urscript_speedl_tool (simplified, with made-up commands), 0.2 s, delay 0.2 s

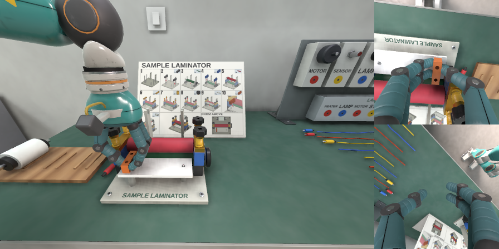R 384 36 183, -1 100 1, -70 0 -71, 34, tips 0 -26 145, 12 25 147, -12 25 147. L -126 187 210, 0 100 -1, -100 0 -4, 10, tips 0 14 145, 12 -12 146, -12 -13 146. Base. Head 0 26. Camera 266, 0 44 90, 100 0 0

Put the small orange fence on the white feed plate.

right: speedl(in_tool([0.000, 0.000, 0.000, 0.00, 0.00, 0.00]), a=5)
right: rq_move(186)
right: set_thumb([0.000, 0.000, 0.000])
right: set_index([0.000, 0.000, 0.000])
right: set_middle([0.000, 0.000, 0.000])
left: speedl(in_tool([0.004, 0.000, 0.007, 0.00, 0.00, 0.00]), a=5)
left: rq_move(229)
left: set_thumb([0.000, 0.053, 0.016])
left: set_index([0.000, -0.055, 0.018])
left: set_middle([0.000, -0.043, 0.013])
set_base([0.000, 0.000, 0.00])
set_head([0.00, 0.00])
